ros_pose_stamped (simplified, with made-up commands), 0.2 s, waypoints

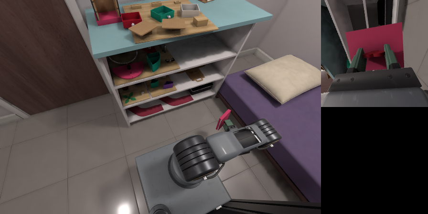R 229 -450 307, 97 -22 -14, -16 -9 -98, 46. Base. Camera 6 140 1161, 51 -20 -83, -37 -93 0
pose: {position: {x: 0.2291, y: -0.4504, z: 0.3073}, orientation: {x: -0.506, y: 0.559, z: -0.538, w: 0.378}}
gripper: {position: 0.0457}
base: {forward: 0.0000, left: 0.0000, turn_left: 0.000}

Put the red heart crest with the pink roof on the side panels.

pose: {position: {x: 0.2291, y: -0.4504, z: 0.3262}, orientation: {x: -0.511, y: 0.560, z: -0.534, w: 0.375}}
gripper: {position: 0.0362}
base: {forward: -0.0005, left: 0.0000, turn_left: 0.000}
